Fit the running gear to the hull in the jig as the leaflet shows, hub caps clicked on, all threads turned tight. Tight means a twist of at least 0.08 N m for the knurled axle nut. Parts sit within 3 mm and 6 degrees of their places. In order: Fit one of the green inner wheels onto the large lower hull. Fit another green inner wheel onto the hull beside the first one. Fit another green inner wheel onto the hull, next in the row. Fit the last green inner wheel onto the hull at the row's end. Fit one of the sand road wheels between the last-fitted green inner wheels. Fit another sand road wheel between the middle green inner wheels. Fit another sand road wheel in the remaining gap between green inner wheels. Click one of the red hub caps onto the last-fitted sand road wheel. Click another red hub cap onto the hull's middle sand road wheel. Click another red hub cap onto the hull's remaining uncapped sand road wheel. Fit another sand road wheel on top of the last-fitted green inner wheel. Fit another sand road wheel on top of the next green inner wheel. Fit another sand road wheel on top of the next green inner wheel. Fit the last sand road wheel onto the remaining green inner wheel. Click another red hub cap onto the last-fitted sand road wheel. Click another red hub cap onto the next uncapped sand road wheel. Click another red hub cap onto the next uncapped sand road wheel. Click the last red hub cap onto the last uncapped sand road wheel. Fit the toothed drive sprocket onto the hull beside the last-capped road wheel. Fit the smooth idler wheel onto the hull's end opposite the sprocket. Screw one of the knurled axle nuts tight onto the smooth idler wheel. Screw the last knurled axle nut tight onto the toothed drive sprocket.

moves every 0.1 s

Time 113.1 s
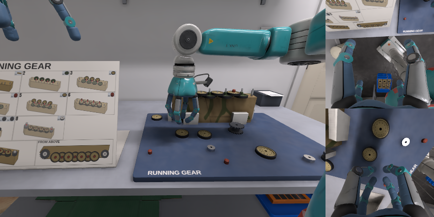C521 R512547343500600500461500408025t500481623i519500623m500519623r481500623e587495339 L451494298500600500573500568126t500573623i573500623m500427623r427500623e415450236 E457521

R460519474500492500500
R460519474500493500500
R464517476500493500500
R470514480500493500500
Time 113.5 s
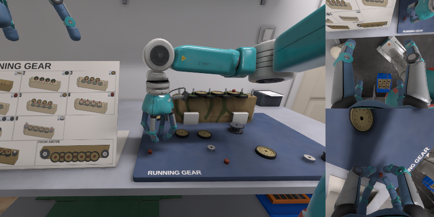C520 R498553336500600500469500405025t500481623i519500623m500519623r481500623e570504342 L451492300500600500574500567126t500573623i573500623m500427623r427500623e414448239 E457521

R479511485500495500500
R487509490500497501500
R494507495
R499504498
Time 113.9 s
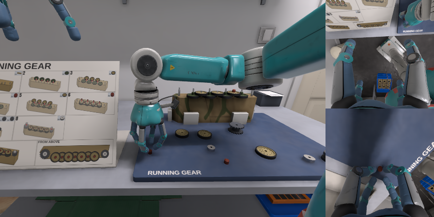C521 R490560329500600500476500403025t500481623i519500623m500519623r481500623e562510340 L451494298500600500573500568126t500573623i573500623m500427623r427500623e415450236 E457521

R501501500
hold
hold
R500499500
R500501499
